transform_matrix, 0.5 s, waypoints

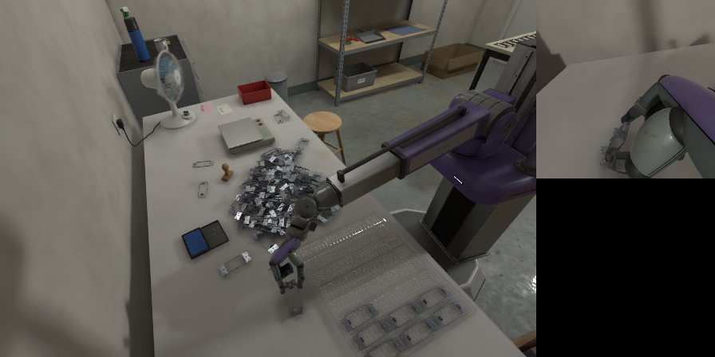R 809 284 71, -3 79 -61, 100 3 -1, 15, tips 15 22 122, 15 71 123, 7 33 77, -8 30 70, -17 31 63. Base. Camera 892 629 819, -12 -73 -68, -97 24 -9
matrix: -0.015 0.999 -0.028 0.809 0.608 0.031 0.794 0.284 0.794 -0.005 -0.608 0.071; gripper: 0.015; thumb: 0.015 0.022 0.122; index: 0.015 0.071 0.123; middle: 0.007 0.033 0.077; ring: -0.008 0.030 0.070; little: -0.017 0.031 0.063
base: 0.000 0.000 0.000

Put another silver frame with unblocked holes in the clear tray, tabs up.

matrix: -0.030 0.999 -0.011 0.810 0.977 0.032 0.211 0.256 0.211 -0.004 -0.977 0.046; gripper: 0.000; thumb: 0.015 0.027 0.121; index: 0.016 0.068 0.123; middle: 0.007 0.033 0.078; ring: -0.009 0.030 0.070
